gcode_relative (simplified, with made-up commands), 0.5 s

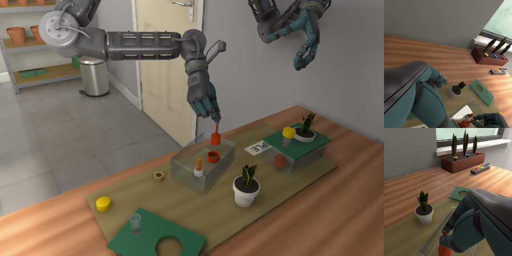R 458 -172 165, 44 30 -85, 57 -82 1, 0, tips 15 35 124, 16 53 126, 7 44 66, -10 42 59. L 485 25 338, -25 -79 -57, -96 11 27, 96, tips 15 12 123, 21 -106 124, 4 -106 125, -13 -107 122. Camera 942 -614 541, -68 50 -54, 57 82 4

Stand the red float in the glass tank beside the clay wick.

T1 G91 G1 X0.6 Y-0.1 Z-37.6 A-0.6 B-0.8 C0.0 S0.0
